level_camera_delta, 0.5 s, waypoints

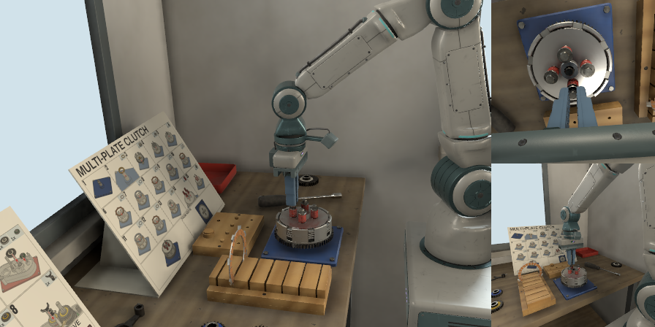R 77 467 1004, 1 100 0, -34 1 -94, 9. Base. Camera 1402, -2 35 94, 100 6 0

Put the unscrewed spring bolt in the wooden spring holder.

R497481500500524500491 B500500500
